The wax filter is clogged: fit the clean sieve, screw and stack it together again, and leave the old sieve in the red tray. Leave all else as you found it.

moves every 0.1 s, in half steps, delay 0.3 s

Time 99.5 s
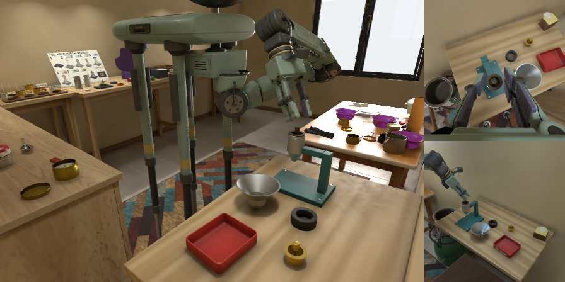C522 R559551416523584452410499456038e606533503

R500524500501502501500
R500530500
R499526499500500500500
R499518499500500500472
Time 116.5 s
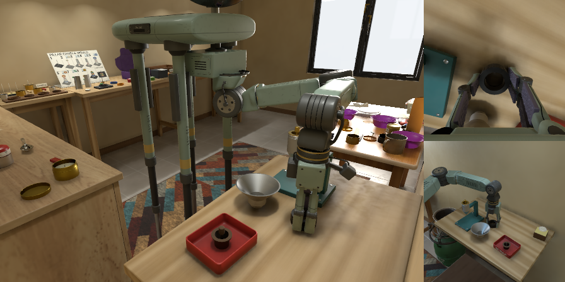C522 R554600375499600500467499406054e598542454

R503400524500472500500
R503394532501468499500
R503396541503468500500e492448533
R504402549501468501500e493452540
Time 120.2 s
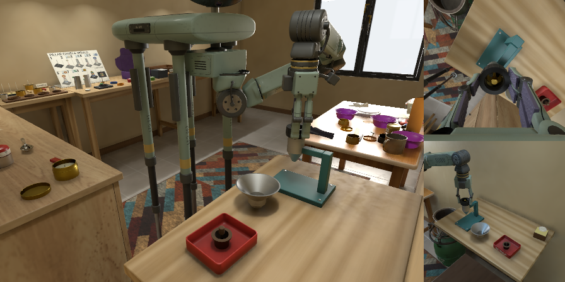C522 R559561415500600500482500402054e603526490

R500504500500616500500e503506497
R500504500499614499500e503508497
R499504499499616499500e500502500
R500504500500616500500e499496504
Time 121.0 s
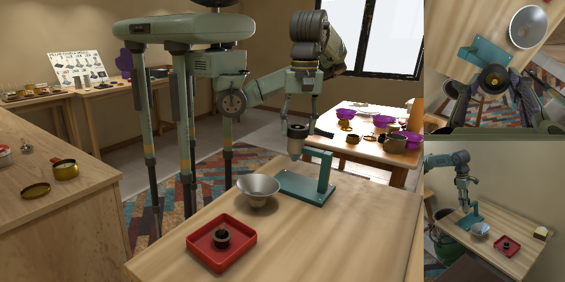C522 R559561415500600500404500528054e604529488

R499504501499616499500e501508493
R500504500499616499500e499500499
R500504500499616499500e497494506
R500504500499616499500e499498501
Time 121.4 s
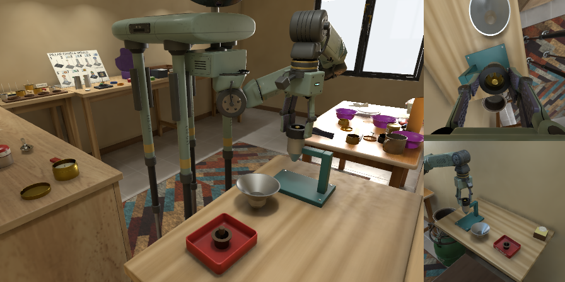C522 R559561415500600500455500589054e604529488

R500504500499616499500e501502501
R500504500500616500500e503504500
R500504500500618500500e501506499
R500504500500616500500e501504501
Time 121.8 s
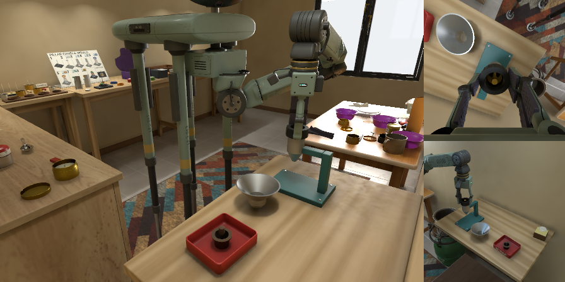C522 R559561415500600500535500594054e604529488

R500504500500612500500e499496504
R500504500500608500500e504510496
R500504500500594500500
R500502500500564500500e508524488
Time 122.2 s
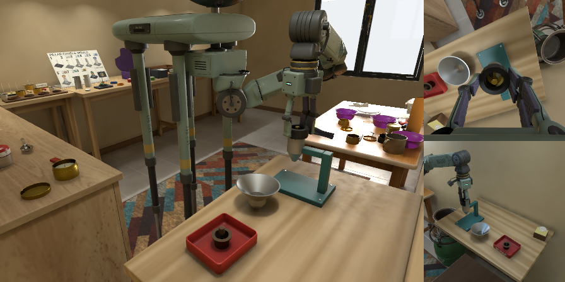C522 R559562415500600500593500536054e604529488

R500502500500530500500e500500503
R500502500500512500500
hold
hold
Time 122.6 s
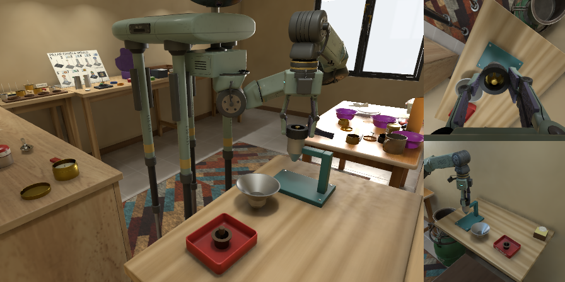C522 R559562415500600500598500481054e605533486

R500502500500500500511
hold
R500502500
hold
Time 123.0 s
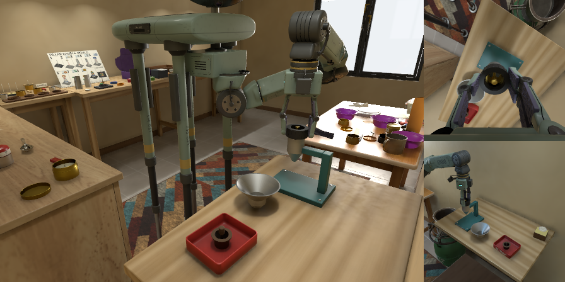C522 R559562415500600500598500478055e605532486

R500500500500496500500
R500500500500476500500
R500500500500452500500
R500500500500422500500e484456526
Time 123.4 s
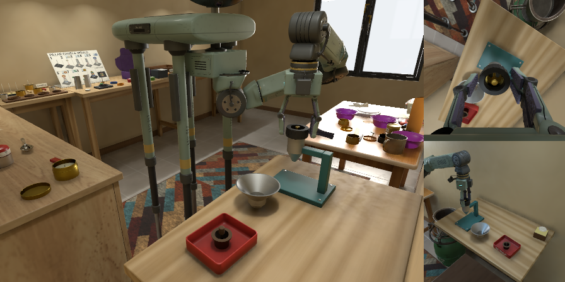C522 R559562415500600500598500478066e605532486

R500500500500400500500
R500498500500390500500e483456525
R500498500500386500500e491478513
R500500500500386500500e497494506
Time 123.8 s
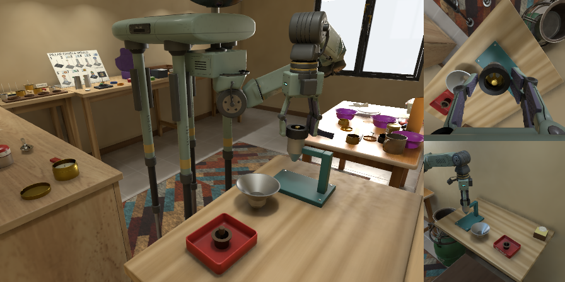C522 R559562415500600500598500521066e603527489

R500500500500386500500e501502501
R500500500500386500500e503504500
R500500500500384500500e500500503
R500500500500386500500e499498504
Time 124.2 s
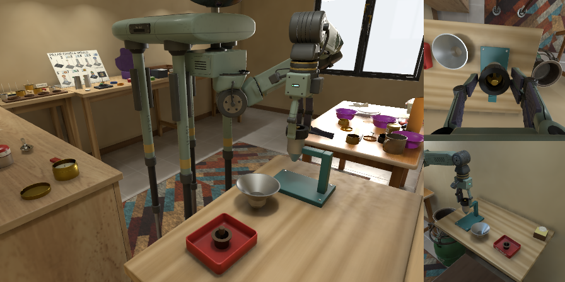C522 R559562415500600500551500586066e601521493

R500500500500388500500e501502501
R500500500500384500500e504506498
R500500500500384500500e500500500
R500500500500388500500e499498501
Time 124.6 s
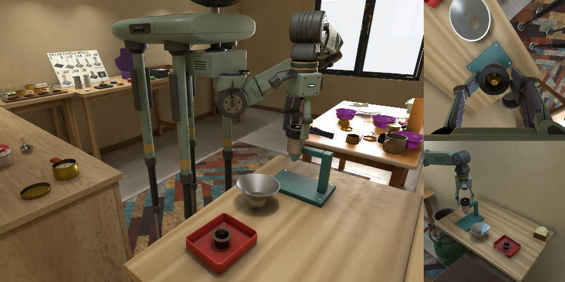C522 R559562415500600500472500596066e600520493

R500500500500388500500e500502500
R501500499500386500500e503504497
R500500500500386500500e496492504
R500500500500386500500e496492504
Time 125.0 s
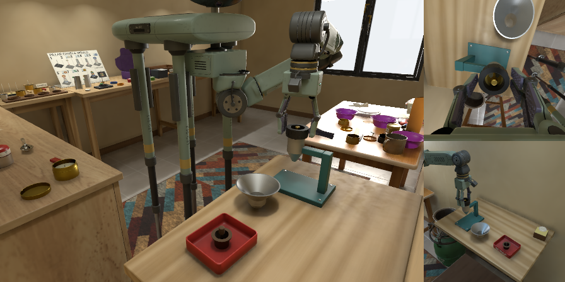C522 R559562415500600500409500543066e601521493

R500500500500388500500e499498501
R500500500500386500500e504508496
R500500500500388500500e503506497
R500500500500384500500e500500500
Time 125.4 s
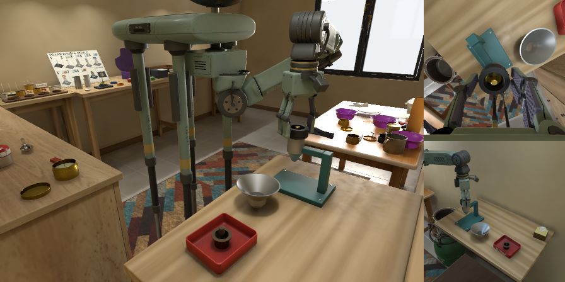C522 R559562415500600500408500461066e600520493

R500498500500386500500e497494503
R500500500500384500500e501502499
R500500500500386500500e499496501
R500500500500392500500e490482508
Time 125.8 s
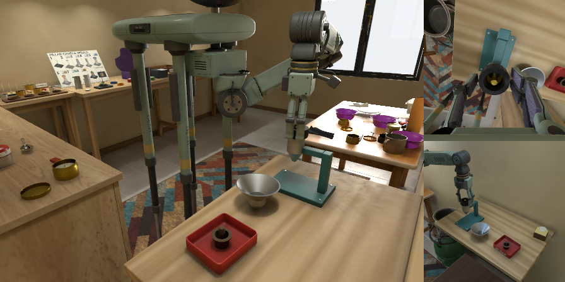C522 R559562415500600500466500406066e600521493

R500500500500406500500e493486507
R500500500500436500500
R500500500500468500479
R499500501500484500500e497498503
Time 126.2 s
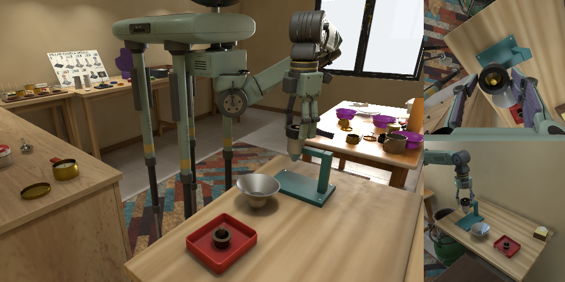C522 R559562415500600500543500410066e600519494

R500500500499490501500
hold
R500500500500502500500
R500500500501522499500
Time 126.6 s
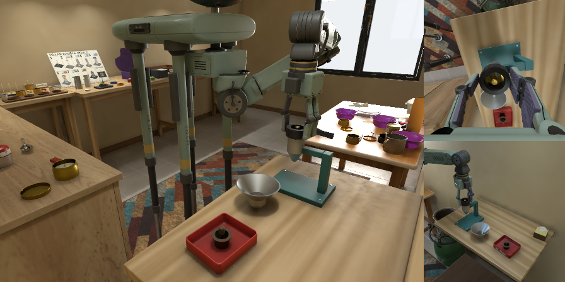C522 R559562415500600500564500423058e599517495

R500500500500548500500
R500500500500580500500
R500500500500602500500e527558468
R500500500500610500500
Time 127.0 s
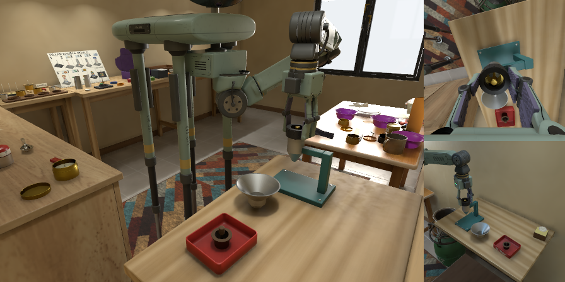C522 R559562415500600500557500418054e599518494

R500500500500614500500e512530481
R500500500500614500500e500500500
R500500500500614500500e496490504
R500500500500612500500e501504496
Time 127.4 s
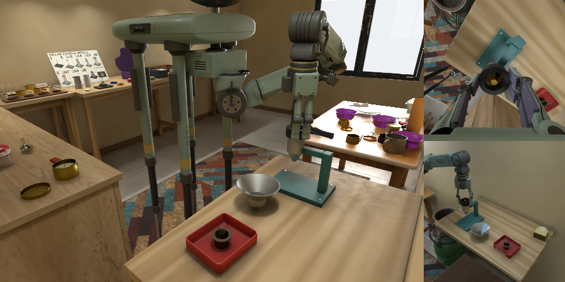C522 R559562415500600500486500401054e604529489

R500500500500614500500e501504496
R500500500500614500500e499498499
R500500500500616500500e499498499
R500500500500612500500e500502497
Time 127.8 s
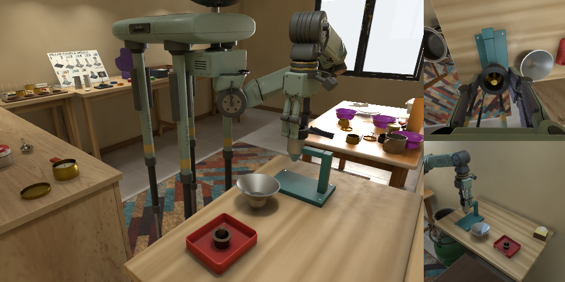C522 R559562415500600500418500443054e604529488

R500500500499614499500e499498501
R499500499499616499500e497492503
R499500499499614499500e500502497
R499500499499616499500e500502497
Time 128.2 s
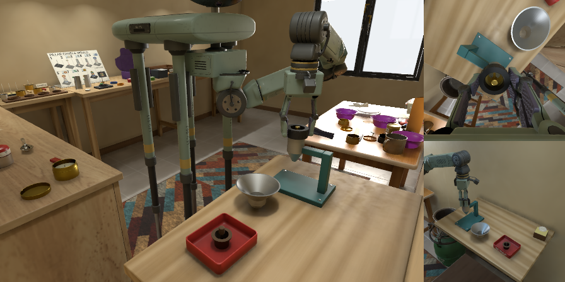C522 R559562415500600500403500523054e604529488

R500500500499614499500e499498501
R500500500499616499500e499496501
R500500500499616499500e500500500
R500500500499616499500e499496504
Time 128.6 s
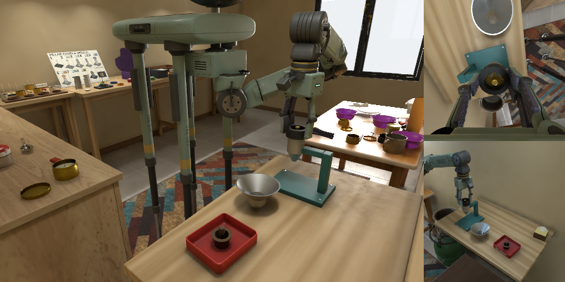C522 R559562415500600500451500587054e604530488

R500500500499612499500e497494506
R500500500500614500500e503506500
R500500500499614501500e503508497
R499500501499614501500e500500503
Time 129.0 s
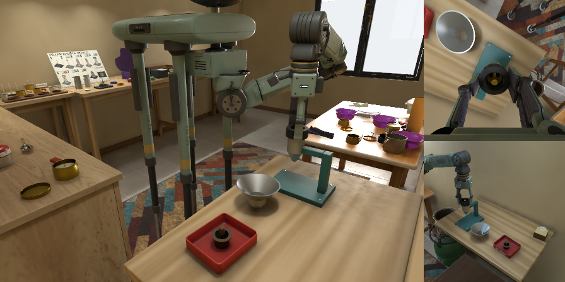C522 R559562415500600500532500595054e604529488

R500500500500614500500e500500503
R500500500500612500500e500500500
R500500500499598501500
R500500500500570500500e508522488
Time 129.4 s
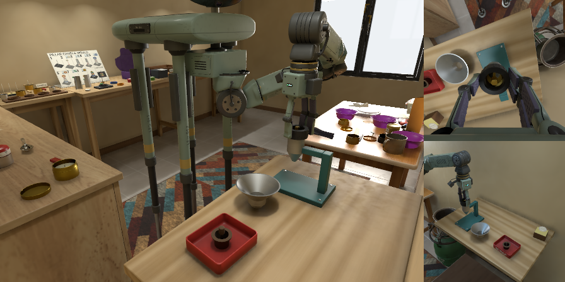C522 R559562415500600500591500541054e604529488

R500500500500536500500
R500500500500514500500
hold
hold
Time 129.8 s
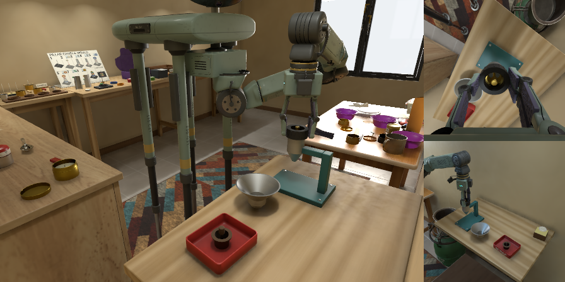C522 R559562415500600500598500481054e605532486

R500500500500500500511
hold
hold
hold
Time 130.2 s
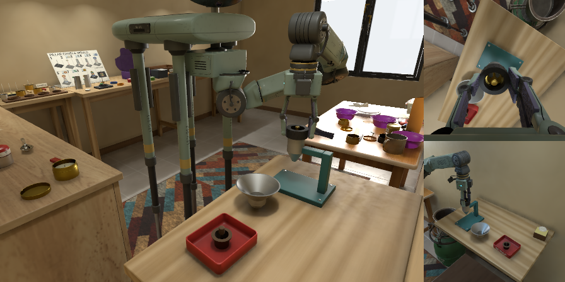C522 R559562415500600500598500478054e605533486

R500500500500496500500
R500500500500476500500
R500500500500452500500
R500498500500422500500
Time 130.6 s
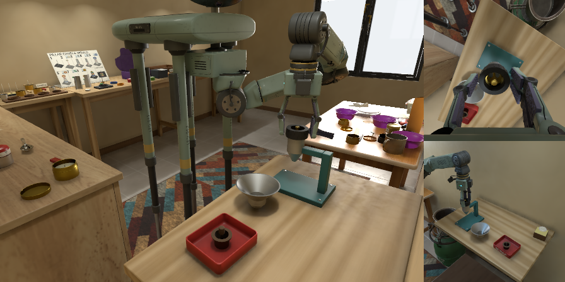C522 R559562415500600500598500478066e605533486

R500498500500398500500e479444532
R500500500499390501500
R500500500499386501500e485468522
R500500500500388500500e499496504
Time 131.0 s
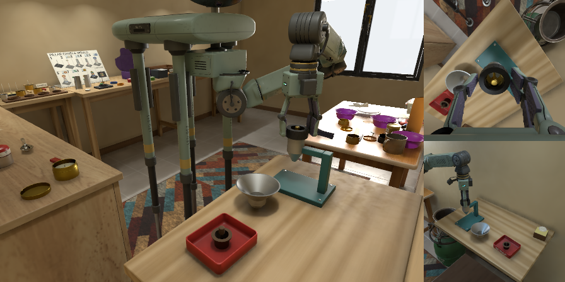C522 R559562415501600500598500521066e604528489

R500500500500386500500e503506497
R500500500500388500500e501502501
R500500500500384500500e500498503
R500500500500384500500e501502501
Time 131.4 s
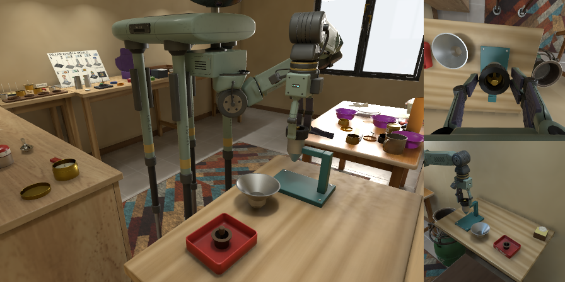C522 R559562415500600500551500586066e600520493

R500500500500386500500e503506500
R500500500500388500500e501500501
R500500500500388500500e500496503
R500500500500384500500e501502501
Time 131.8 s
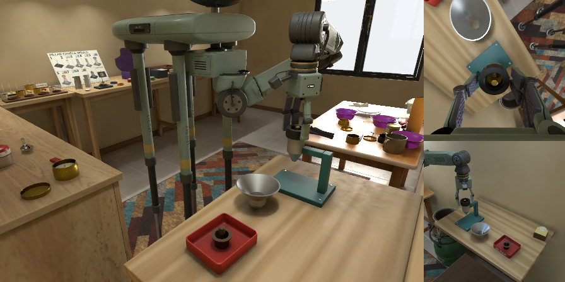C522 R559562415500600500470500595066e601521493

R500500500500384500500e501506499
R500500500500388500500e500500500
R500500500500388500500e500498503
R500500500500384500500e501502501
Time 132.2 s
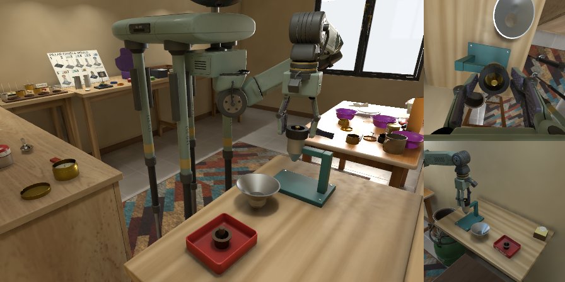C522 R559562415500600500409500542066e601521493

R500500500500386500500e501504499
R500500500500386500500e500500500
R500500500500386500500e499498501
R500500500500386500500e501502499
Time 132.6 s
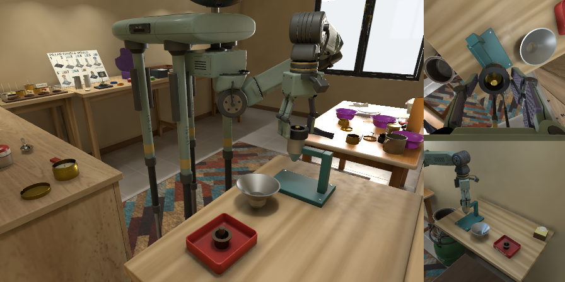C522 R559562415500600500408500462066e601521493

R500500500500386500500e497492503
R500500500500388500500e499496501
R500500500500386500500e500502500
R500500500500392500500e490484508
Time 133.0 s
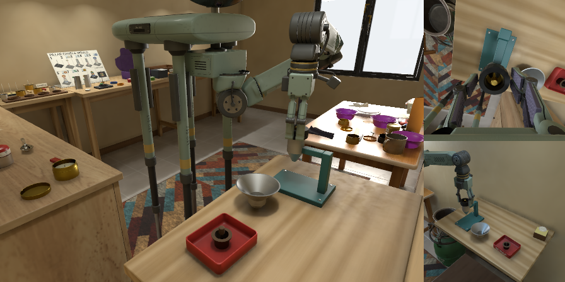C522 R559562415500600500466500406066e601521493

R500500500500406500500
R499500501500436500500e486476512
R500500500500470500479e503502500
R501500499499486501500
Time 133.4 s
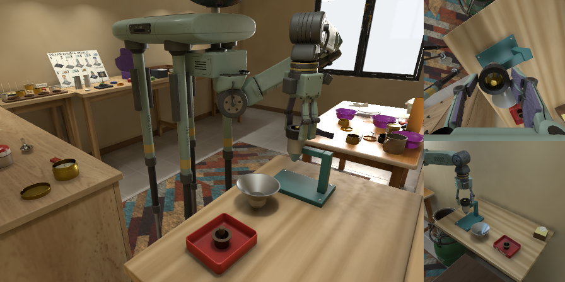C522 R559562415500600500544500410066e600519494

R500500500500490500500
hold
R500500500500502500500
R500500500500524500500
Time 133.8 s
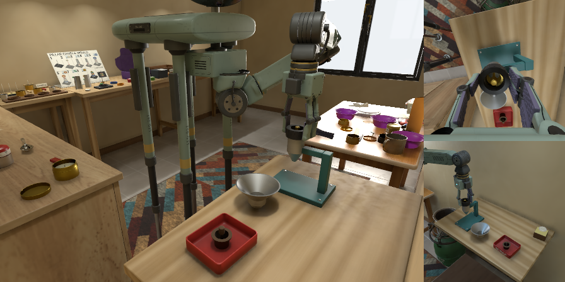C522 R559562415500600500564500423055e598516495

R500500500500548500500
R500500500500578500500e523548478
R500500500500602500500
R500500500500610500500
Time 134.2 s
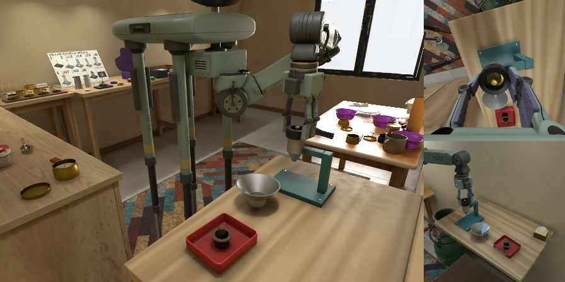C522 R559562415500600500556500417054e599517495

R500500500500612500500e515534481
R500500500500614500500e505512494
R500500500500616500500e501502499
R500500500500614500500e500500500
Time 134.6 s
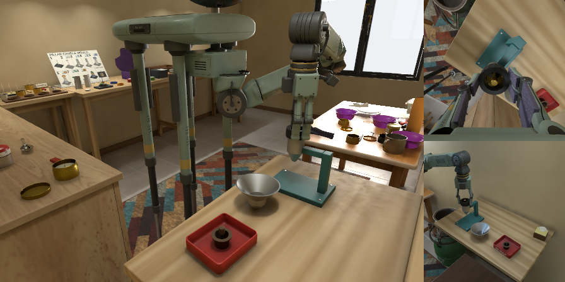C522 R559562415500600500487500401054e603527489

R500500500500614500500e501502499
R500500500500614500500e501504499
R500500500500614500500e500502497
R500500500500616500500e497494503
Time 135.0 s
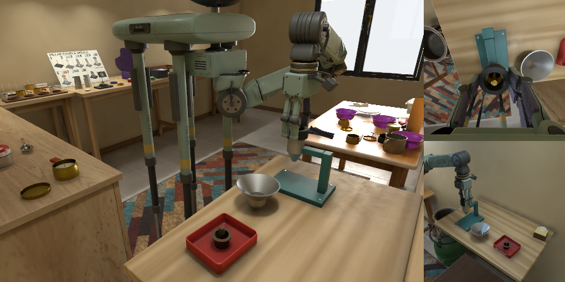C522 R559562415500600500418500443054e604529488

R500500500500614500500e497492506
R500500500500612500500e499498501
R500500500500614500500e501502499
R500500500500614500500e501504499
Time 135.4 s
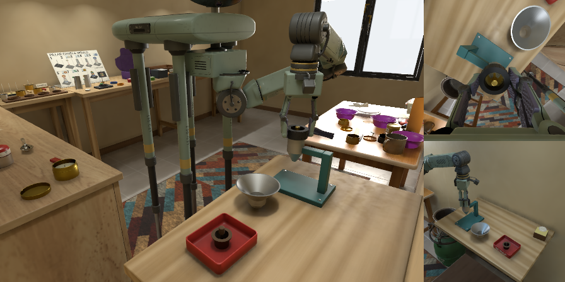C522 R559562415500600500403500523054e604529488

R500500500500614500500e501504499
R500500500500612500500e501502499
R500500500500616500500e500496503
R500500500500614500500e499494507
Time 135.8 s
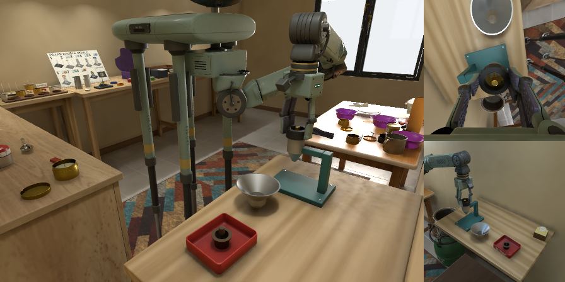C522 R559562415500600500451500587054e604529488

R500500500500612500500e501506499
R500500500500614500500e503506500
R500500500500614500500e501500501
R500500500500612500500e500498503
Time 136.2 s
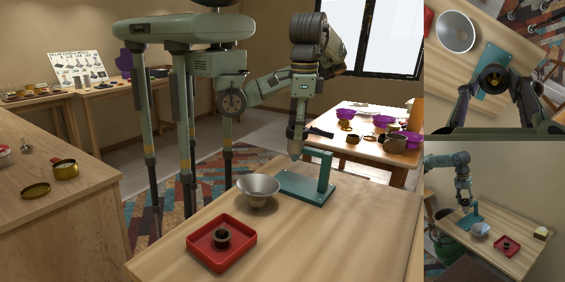C522 R559562415500600500531500595054e604529488

R500500500500616500500e501502501
R500500500500610500500e504512496
R500500500500602500500e503508497
R500500500500568500500
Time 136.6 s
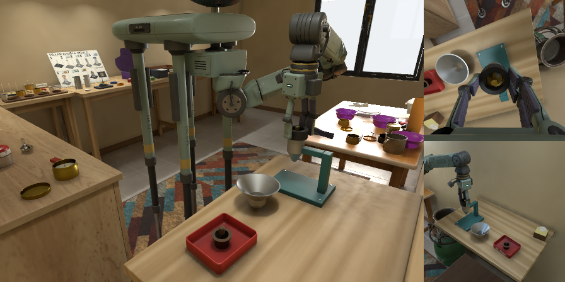C522 R559563415500600500591500541054e604529488

R500500500500536500500
R500500500500514500500
hold
hold
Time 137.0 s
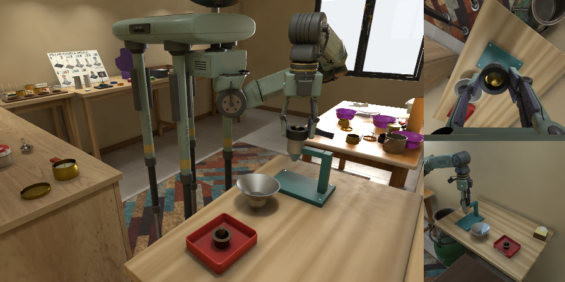C522 R559563415500600500598500482054e605531487

R500500500500500500511
hold
hold
hold
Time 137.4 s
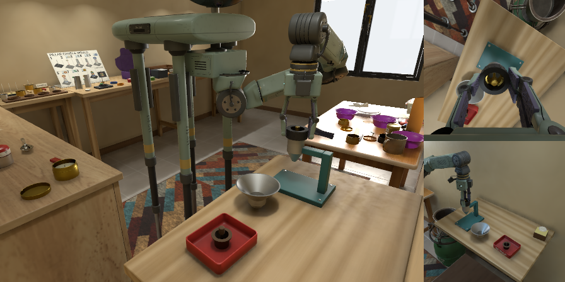C522 R559563415500600500598500478054e605532487

R500500500500496500500
R500500500500478500500e495482512
R500500500500452500500
R500500500500422500500
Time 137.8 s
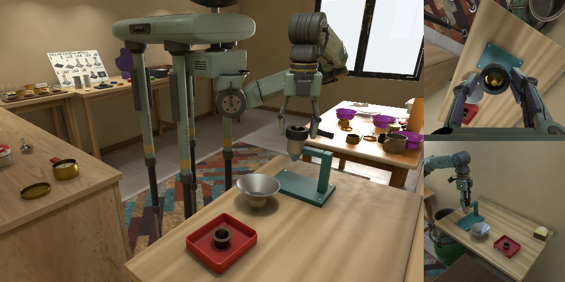C522 R559563415500600500598500478066e605532487

R500500500499400501500
R500500500499390501500e481458526
R500498500500386500500e488474513
R500500500500386500500e496490504
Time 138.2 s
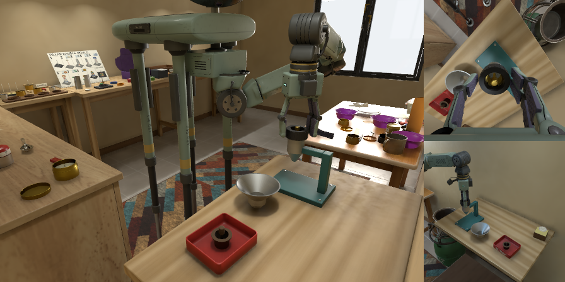C522 R559563415500600500598500521066e603526490

R500500500500388500500e501504499
R500500500500388500500e503506497
R500500500500386500500e500500500
R500500500500386500500e500496503
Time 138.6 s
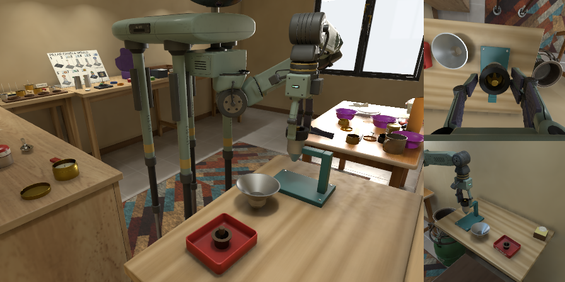C522 R559563415500600500551500586066e600520493

R500500500500386500500e501502501
R500500500500386500500e503506497
R500500500500386500500e500502500
R500500500500386500500e500498503
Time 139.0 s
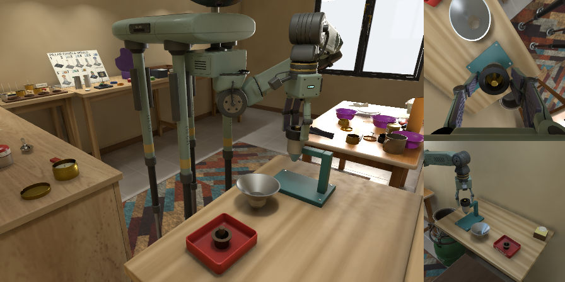C522 R559563415500600500471500596066e600520493

R500500500500386500500e501502501
R500500500500386500500e503504500
R500500500500384500500e500500500
R500500500500384500500e499496501
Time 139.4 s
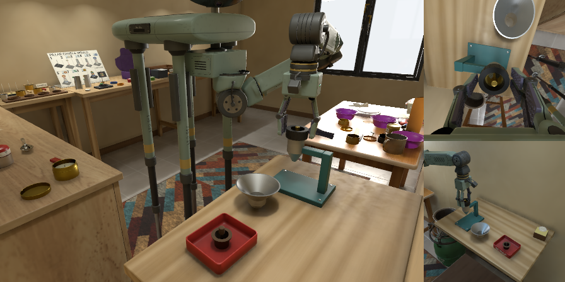C522 R559563415500600500410500543066e601521493

R500500500500388500500e500502500
R500500500500388500500e501504499
R500500500500386500500e500500500
R500500500500384500500e499496501
